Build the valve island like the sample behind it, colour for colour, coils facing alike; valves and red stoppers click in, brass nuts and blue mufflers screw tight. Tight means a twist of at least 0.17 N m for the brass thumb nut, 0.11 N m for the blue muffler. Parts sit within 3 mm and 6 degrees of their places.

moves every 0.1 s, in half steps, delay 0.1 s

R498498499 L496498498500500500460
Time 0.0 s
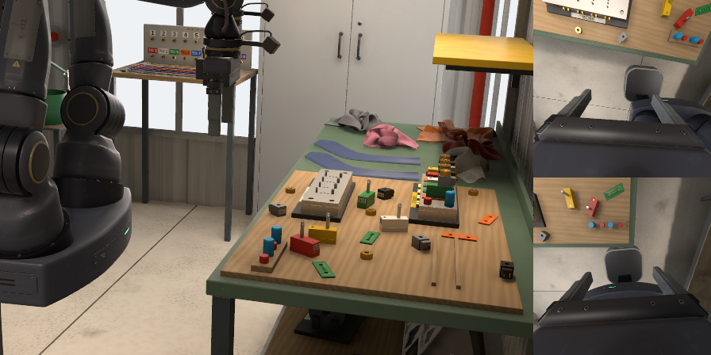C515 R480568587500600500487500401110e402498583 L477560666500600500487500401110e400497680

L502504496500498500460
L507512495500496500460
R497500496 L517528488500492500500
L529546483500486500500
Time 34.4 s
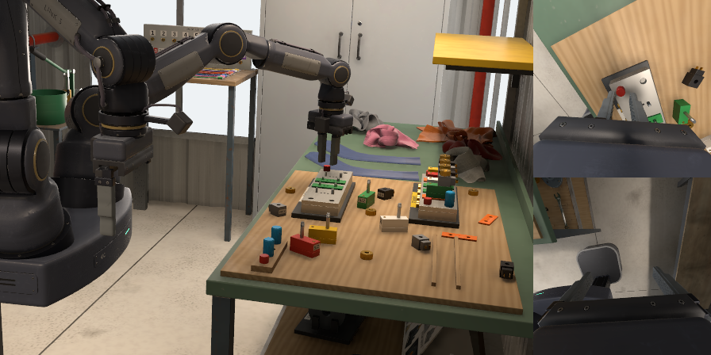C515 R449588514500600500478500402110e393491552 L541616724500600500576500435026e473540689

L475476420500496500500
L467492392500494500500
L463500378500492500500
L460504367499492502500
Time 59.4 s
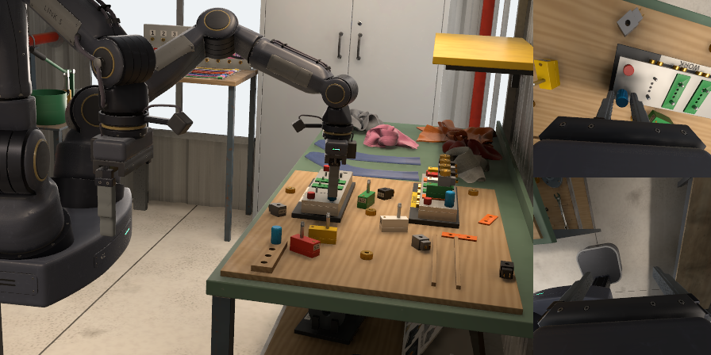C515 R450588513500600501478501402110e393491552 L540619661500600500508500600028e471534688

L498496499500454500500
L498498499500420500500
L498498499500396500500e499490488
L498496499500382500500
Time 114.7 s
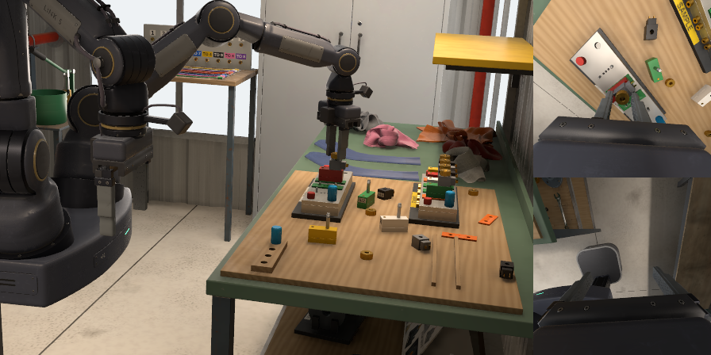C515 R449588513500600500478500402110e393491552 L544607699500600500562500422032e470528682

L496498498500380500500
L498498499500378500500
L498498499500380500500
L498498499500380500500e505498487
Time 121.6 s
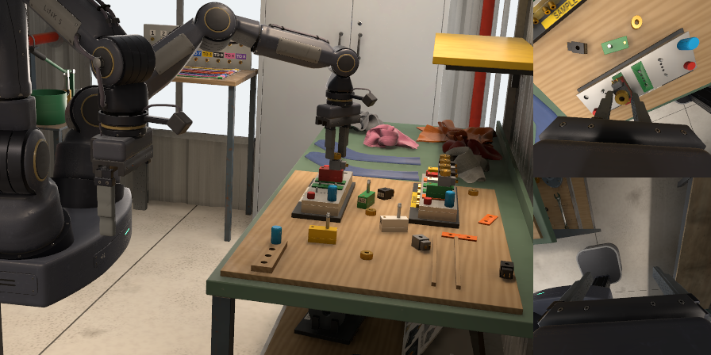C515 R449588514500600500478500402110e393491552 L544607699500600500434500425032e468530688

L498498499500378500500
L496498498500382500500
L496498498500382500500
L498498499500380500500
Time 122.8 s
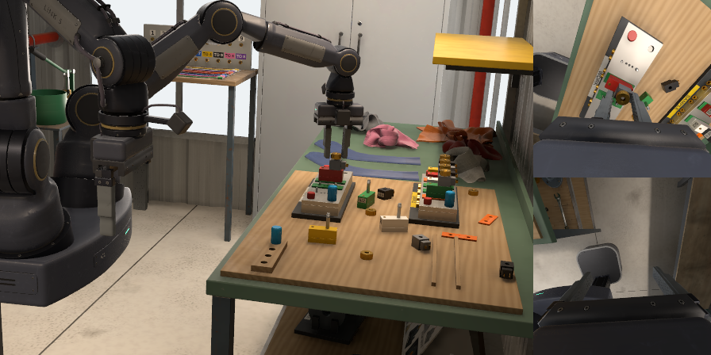C515 R449588513500600500478500402110e393491552 L544607699500600500598500518032e472527677

L498498499501380498500
L496498498500382500500
L496498498500384500500
L497498501500404500500
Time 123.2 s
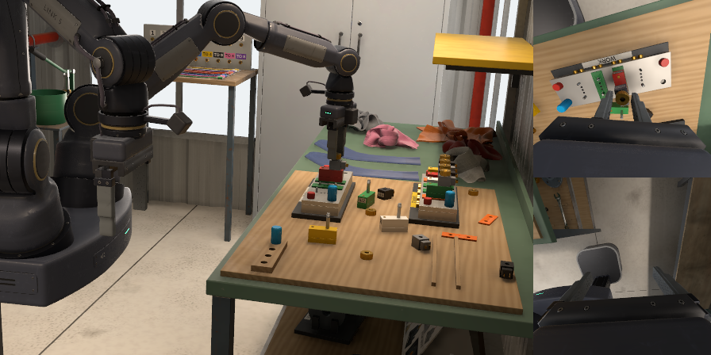C515 R449588513500600500478501402110e393491552 L544607699500600500542500591032e473527672

L498498499500432500483
L497498501500462500500
hold
hold
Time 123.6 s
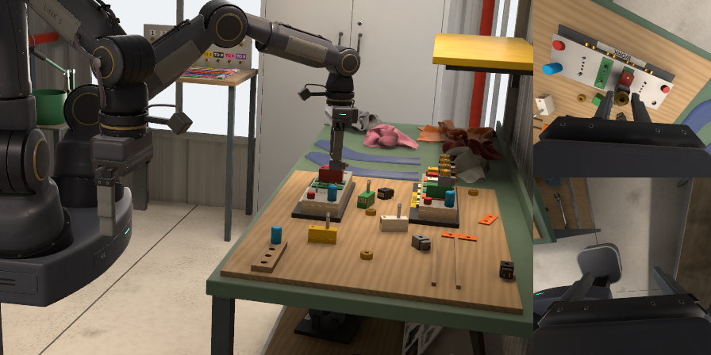C515 R449588513500600500478500402110e393491552 L544607699500600500490500600032e474527670

hold
hold
L498498499500504500500
L498498499500524500500
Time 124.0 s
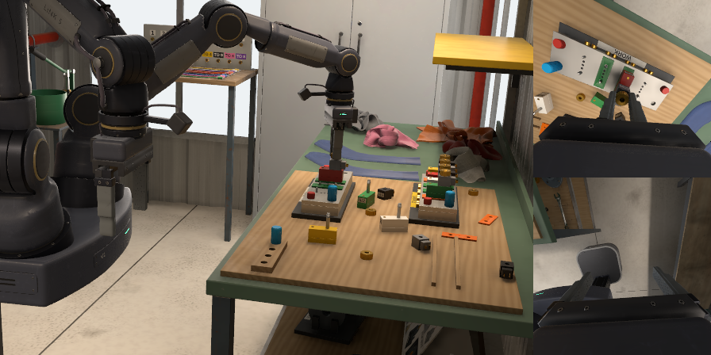C515 R449588513500600500478500402110e393491552 L544607699500600500489500599022e474527670

L498498499500548500500
L498498499500580500500
L498498499500604500500
L498498499500618500500
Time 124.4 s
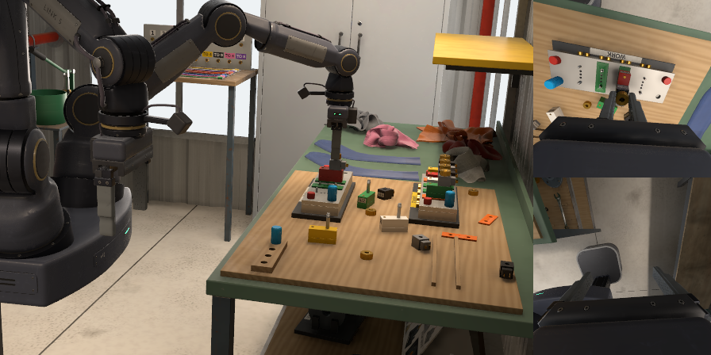C515 R449588513500600500478501402110e393491552 L544607699500600500522500598022e473527671

L498498499500618500500
L497498496500620500500
L497498496499620502500
L496498498499620502500
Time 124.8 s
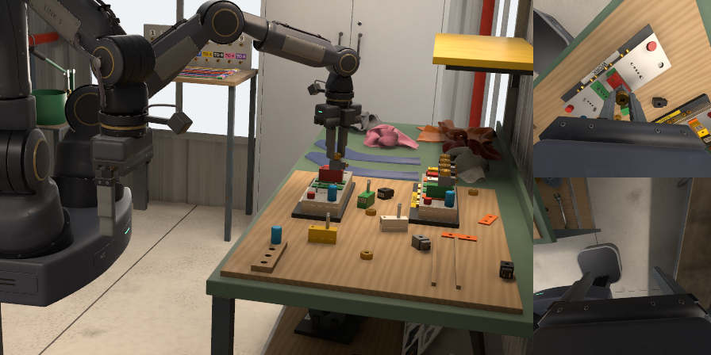C515 R449588514500600500478500402110e393491552 L544607700501600500588499548022e472526675

L496498498499620502500
L496498498499622502500e494510526
L495498497499622502500
L495498497499622502500
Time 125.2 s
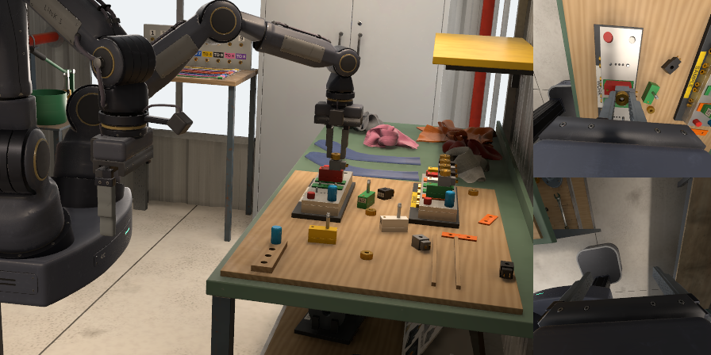C515 R449588513500600500478501402110e393491552 L544607699500600500594500465022e471527679

L494498499500618500500
L494498499500618500500
L494498499499618502500
L494500499499622502500
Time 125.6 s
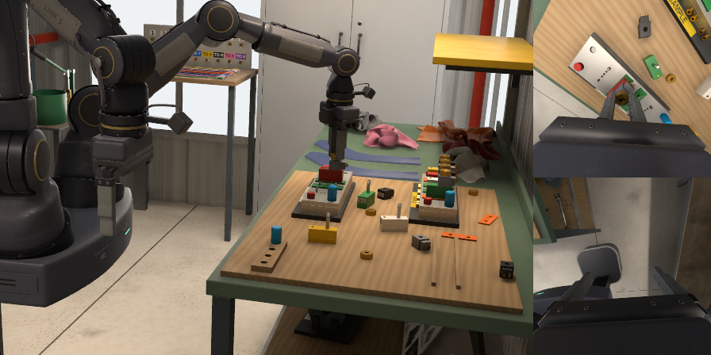C515 R449588513500600500478500402110e393491552 L544607699501600500535500406022e469528683

L493500501499620502500
L493500501502618501500
L495500502502620501500
L495500502502622501500
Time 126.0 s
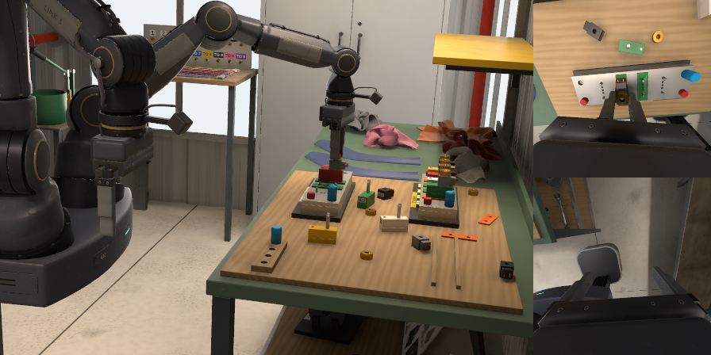C515 R449588513500600500478500402110e393491552 L544607699501600500452500413022e468530687

L495500502500618500500
L495500502502618501500
L496500503502620501500
L496500503500618500500
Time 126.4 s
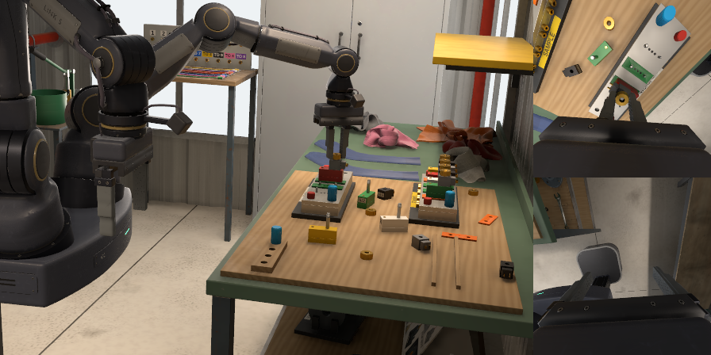C515 R449588513500600501478501402110e393491552 L544607699500600500405500470022e468532690

L496500503500620500500
L496500503502622501500e497516519
L497500501503616499500
L497500501502592501500
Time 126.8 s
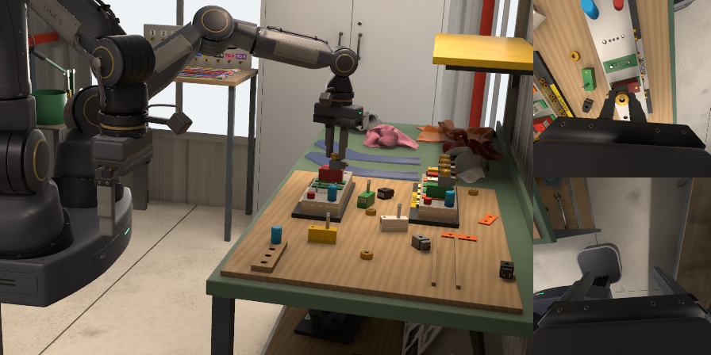C515 R449588513500600501478501402110e393491552 L544607699500600500422501562022e467534693

L498500499502570501500
L500500500502536501500
L500500500500514500500
hold
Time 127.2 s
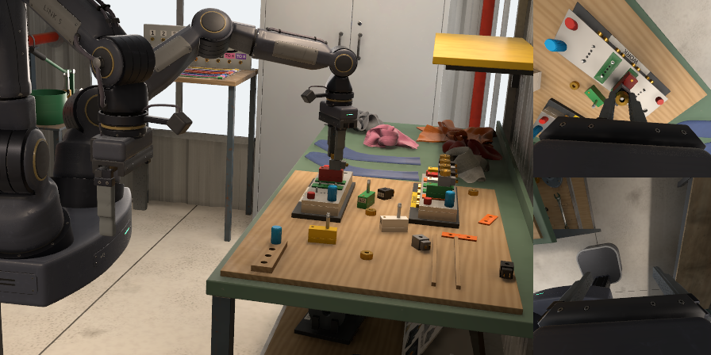C515 R449588513500600500478501402110e393491552 L544607699500600500462500592022e466535695

hold
L498498499502500501510
hold
hold
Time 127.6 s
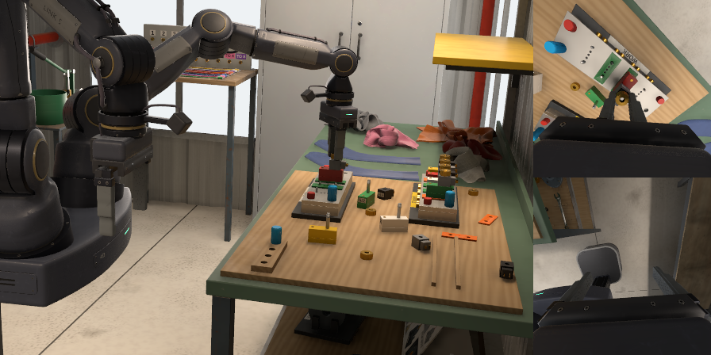C515 R449588513500600500478501402110e393491552 L544607699500600499463501593022e466535695

hold
hold
hold
L498498499501496498500
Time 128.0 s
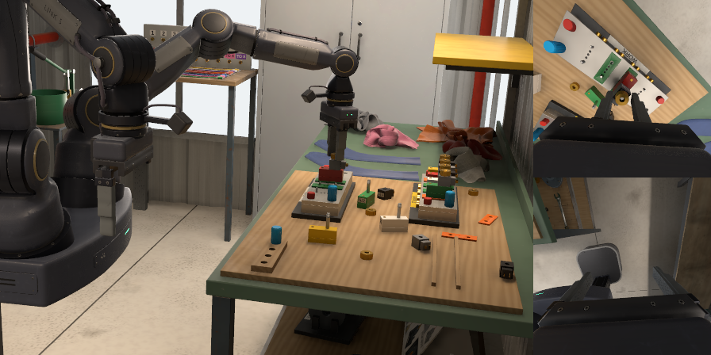C515 R449588514500600500478500402110e393491552 L544607699500600500463500593032e467535695

L498498499501476498500
L498498499500452500500
L499498497500420500500
L496498498500394500500
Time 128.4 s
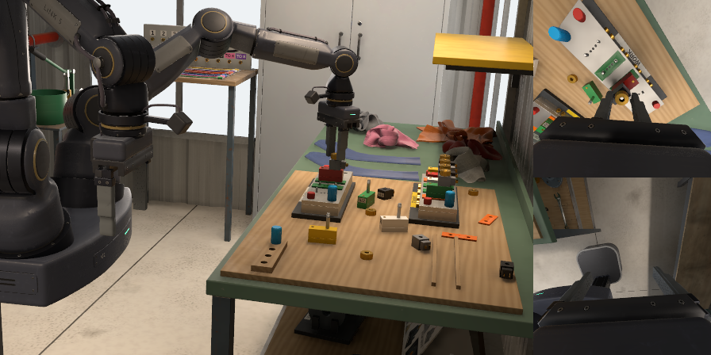C515 R449588514500600500478500402110e393491552 L544607699500600500442500582032e467535694

L496498498500384500500
L496498498500380500500
L498498499500378500500
L498496499500378500500
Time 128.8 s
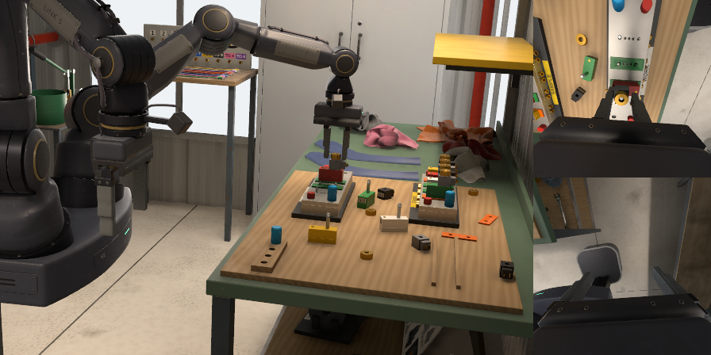C515 R449588514500600500478500402110e393491552 L544607699500600500401500512032e467533692

L498496499500380500500
L498498499500380500500
L498498499500380500500
L498498499500382500500e504496488
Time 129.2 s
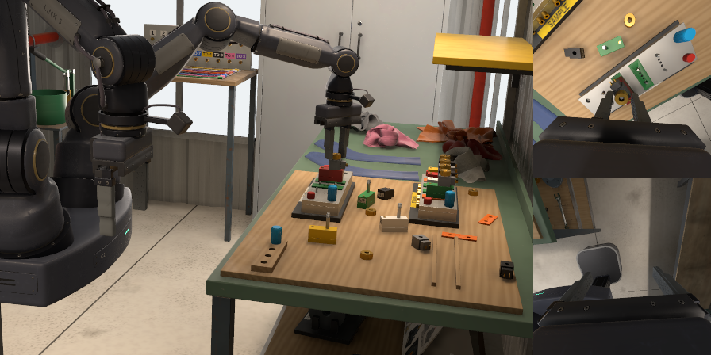C515 R449588513500600500478500402110e393491552 L544607699500600500426500433032e468531688

L498498499500378500500
L496498500500382500500
L496498498500382500500
L496498498500382500500
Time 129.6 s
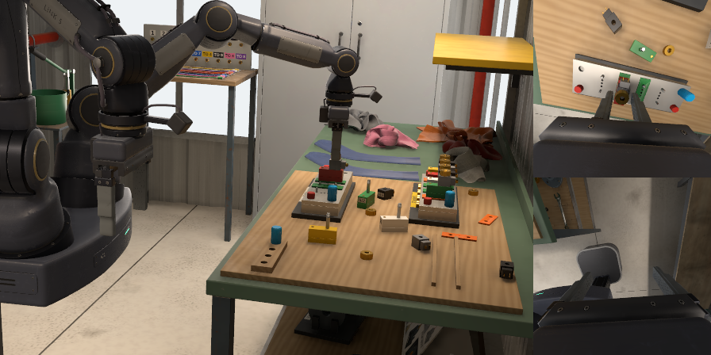C515 R449588514500600500478500402110e393491552 L544607699500600500503500400032e469529685

L499498497500380500500
L498498499500380500500
L498498499500382500500
L498498499500380500500
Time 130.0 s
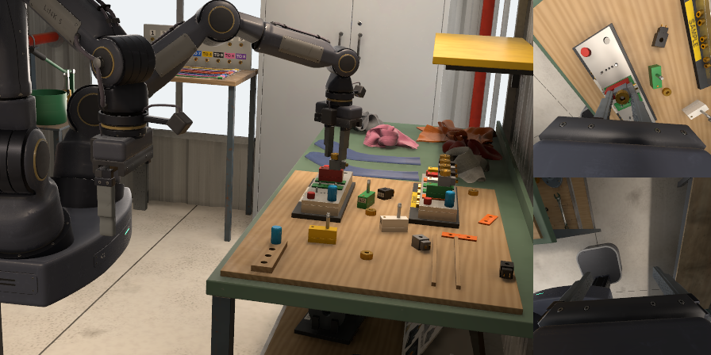C515 R449588513500600500478500402110e393491552 L544607699500600500578500437032e470528681

L498498499500380500500
L498498499500380500500
L497498501500380500500e505500487
L498498499500380500500
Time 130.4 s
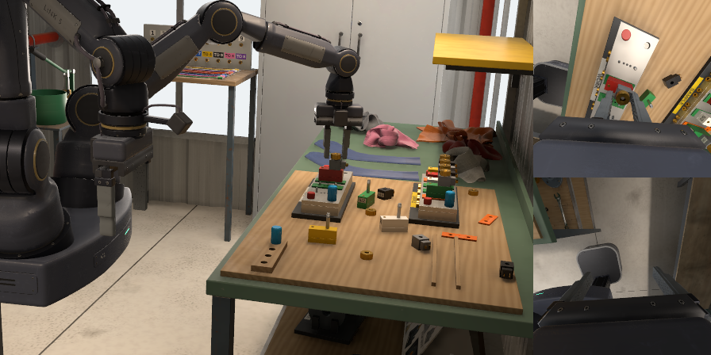C515 R449588513500600500478500402110e393491552 L544607699500600500598500517032e471527677

L497498501500378500500
L498498499500378500500
L496498498500380500500
L496498498500384500500
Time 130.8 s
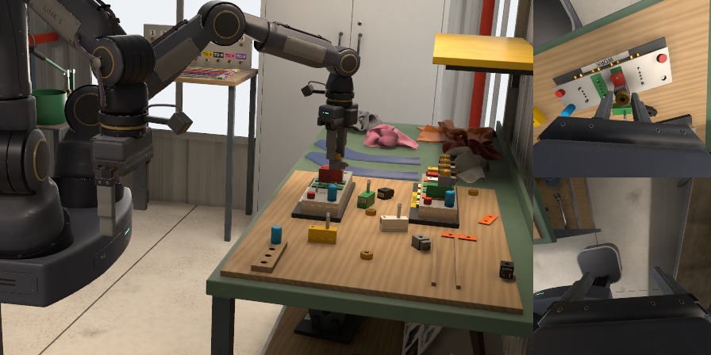C515 R449588513500600500478500402110e393491552 L544607700500600500551500586032e473527674

L498498499502406501500
L498498499502432501484
L498498499500462500500
hold
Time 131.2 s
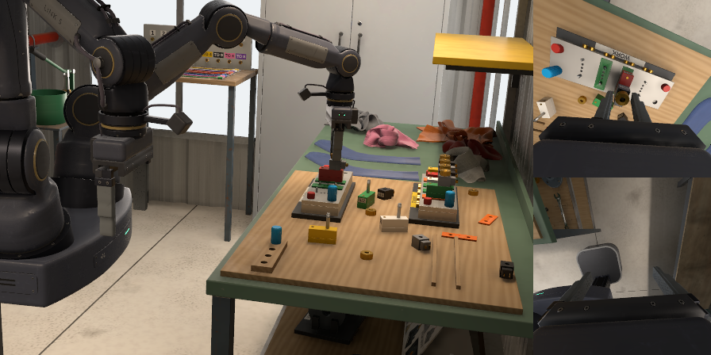C515 R449588513500600500478500402110e393491552 L544607699500600500492500600032e474527670

hold
L497498501501504498500
L497498501501524498500
L497498501500548500492
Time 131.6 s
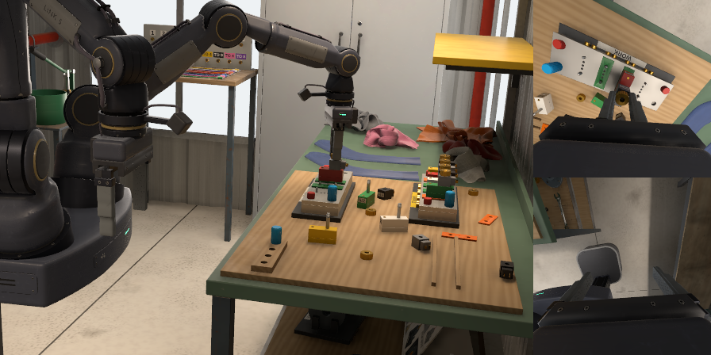C515 R449588513500600500478501402110e393491552 L544607699500600500492500600023e474527670

L498498499500580500500
L498498499500604500500
L498500499500618500500
L498500499500620500500
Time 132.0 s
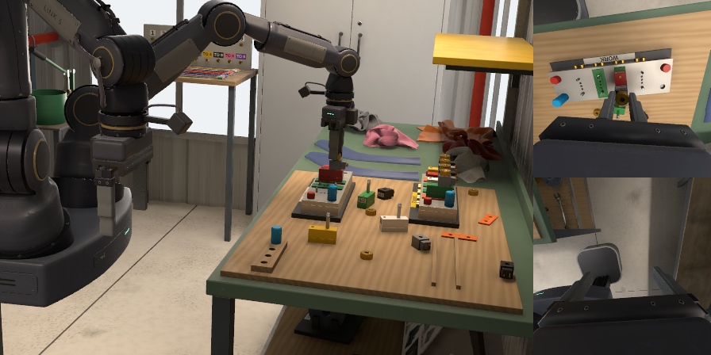C515 R449588513500600500478501402110e393491552 L544607699500600500550500586023e473527672

L496500498500620500500
L496500498500620500500
L496500498499620502500
L496500498499618502500
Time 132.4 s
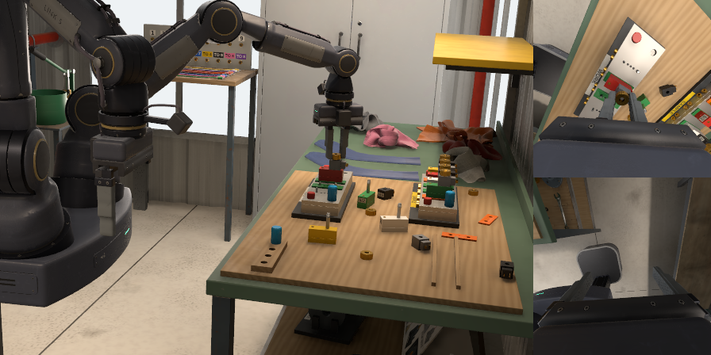C515 R449588513500600500478501402110e393491552 L544607700501600500598499518023e471527676

L496498498499622502500
L496498498501620503500e495510524
L496498500502620501500
L496498500500620500500
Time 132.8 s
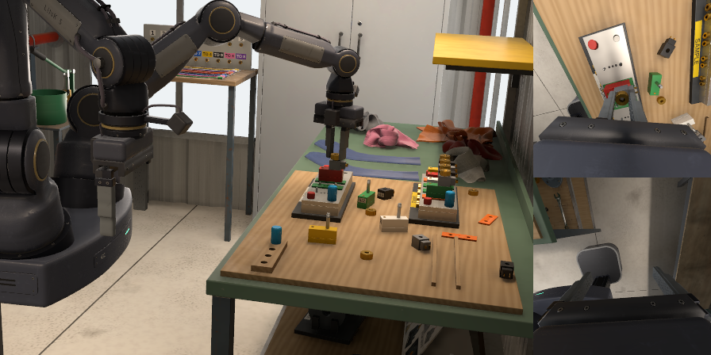C515 R449588513500600501478501402110e393491552 L544607699500600501578500437023e470528680

L496498500499622502500
L494498499499620502500
L494498499500618500500
L494498499500620500500
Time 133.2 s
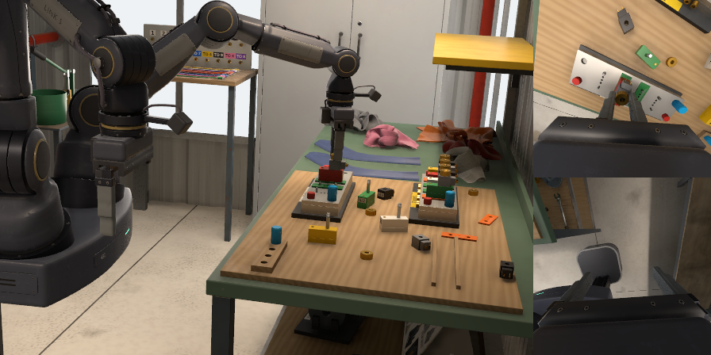C515 R449588513500600500478500402110e393491552 L544607699500600500503500400023e469529684

L493498501500622500500
L495498502499622502500
L495498502502620501500
L495498502502618501500
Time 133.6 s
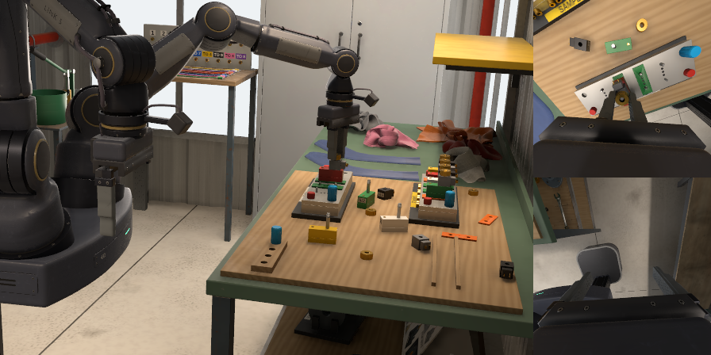C515 R449588513500600500478501402110e393491552 L544607699500600499426500433023e468530688

L495498502502620501500
L495498502502618501500
L496498500502620501500
L496498500502620501500
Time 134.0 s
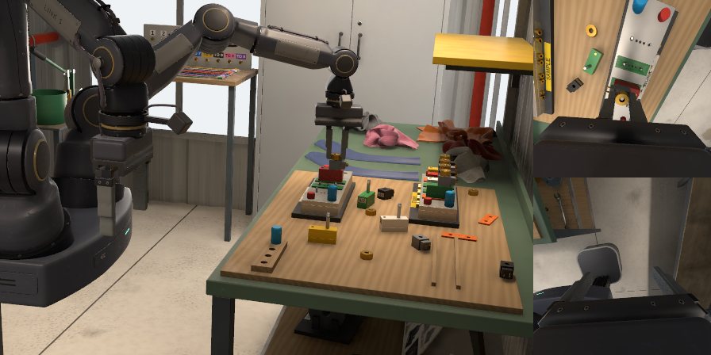C515 R449588514500600500478500402110e393491552 L544607699501600500401501512023e467532691

L496498500501622503500
L497498501499616502500
L497498501500596500500e499516515
L497498501500570500500
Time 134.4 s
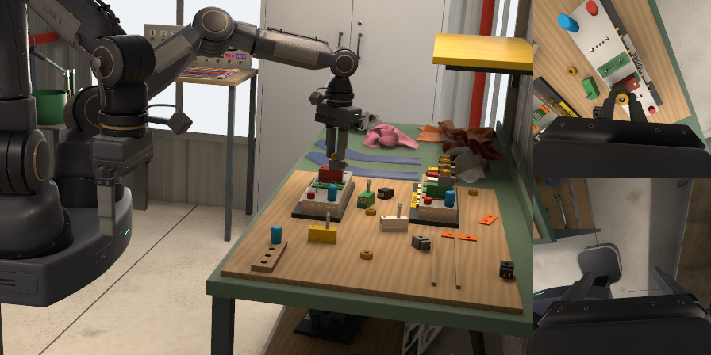C515 R449588513500600500478501402110e393491552 L544607699500600499442501582023e467534694

L497498501502536501500
hold
hold
L498498499500500500510
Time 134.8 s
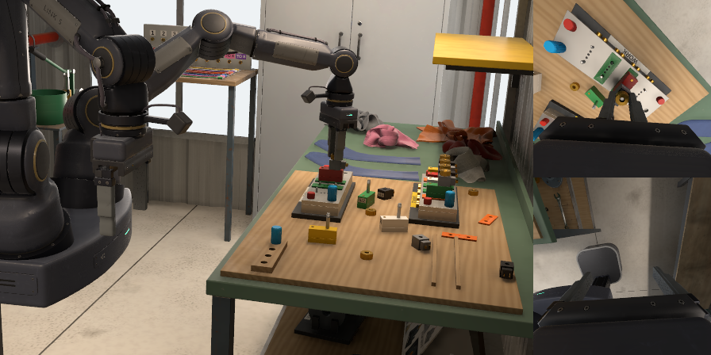C515 R449588513500600500478500402110e393491552 L544607699500600500463500593023e466536695

L498498499500500500509
hold
L498498499503500499500
hold
